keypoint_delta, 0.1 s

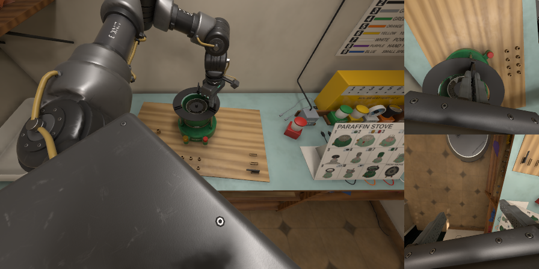R 423 334 -25, 0 100 0, -31 0 95, 110. L 46 517 526, 0 100 0, -58 0 -81, 5. Base. Head 43 56. Camera 778, 0 83 57, 100 0 0

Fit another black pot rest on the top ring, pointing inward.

R500500500 L500503501503500504497500496 B500500500
